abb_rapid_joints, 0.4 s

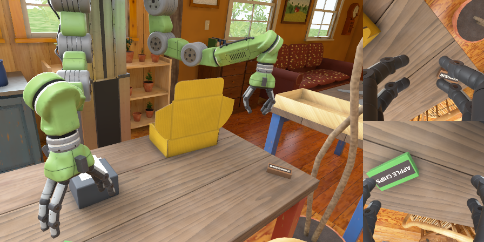R joints 33 2 44 64 140 130 3, 500 -433 121, 15 3 -99, -16 99 1, 126, tips 18 -73 146, 18 72 146, -18 73 146, -18 -73 146. L joints 12 4 65 42 60 -142 -101, 562 280 194, 4 -6 -100, 83 56 0, 39, tips 18 28 146, 18 -27 147, -18 -28 147, -18 28 147. Torso joints 753. Base. Camera 929 -616 538, -59 70 -41, 74 67 7
T_ROB_R: MoveAbsJ [32.7,1.8,44.5,63.5,139.8,129.6,3.4], vmax, fine, tool0;
T_ROB_R: g_MoveTo 126.1;
T_ROB_R: Set_thumb [18.2,-72.6,146.2];
T_ROB_R: Set_index [18.4,72.4,146.2];
T_ROB_R: Set_middle [-18.4,72.8,146.1];
T_ROB_R: Set_ring [-18.4,-72.8,146.2];
T_ROB_L: MoveAbsJ [11.8,4.5,64.9,42.3,59.8,-142.2,-100.6], vmax, fine, tool0;
T_ROB_L: g_MoveTo 39.4;
T_ROB_L: Set_thumb [18.2,28.0,146.5];
T_ROB_L: Set_index [18.4,-27.5,146.6];
T_ROB_L: Set_middle [-18.4,-27.7,146.6];
T_ROB_L: Set_ring [-18.4,27.6,146.8];
Set_torso [753.5];
Set_base [0.0,0.0,0.0];

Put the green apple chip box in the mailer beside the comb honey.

T_ROB_R: MoveAbsJ [37.9,19.5,34.7,46.5,147.7,120.2,-18.6], vmax, fine, tool0;
T_ROB_R: g_MoveTo 126.0;
T_ROB_R: Set_thumb [18.2,-73.4,147.0];
T_ROB_R: Set_index [18.4,73.4,146.2];
T_ROB_R: Set_middle [-18.4,74.3,146.3];
T_ROB_R: Set_ring [-18.4,-73.4,147.1];
T_ROB_L: MoveAbsJ [11.8,4.4,65.0,42.3,59.8,-142.3,-100.6], vmax, fine, tool0;
T_ROB_L: g_MoveTo 39.7;
T_ROB_L: Set_thumb [18.2,27.9,146.5];
T_ROB_L: Set_index [18.4,-27.8,146.7];
T_ROB_L: Set_middle [-18.4,-28.0,146.7];
T_ROB_L: Set_ring [-18.4,28.0,146.9];
Set_base [0.1,-0.1,0.0];
